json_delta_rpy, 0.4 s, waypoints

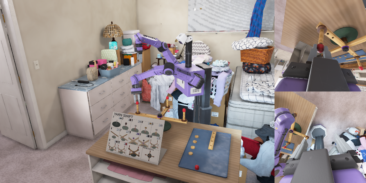R 497 -133 1338, 0 0 -100, 0 -100 0, 94. L 595 129 1010, 5 43 -90, -99 12 0, 24. Base. Camera 904 1907 1770, -16 -92 -34, -98 20 -6

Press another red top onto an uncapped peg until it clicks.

{"right": {"position": {"x": -0.1, "y": 0.3, "z": 0.0}}, "left": {"position": {"x": 0.2, "y": 0.0, "z": -3.2}, "rotation": {"roll": -0.1, "pitch": 0.0, "yaw": 0.0}, "grip": 0.12}}
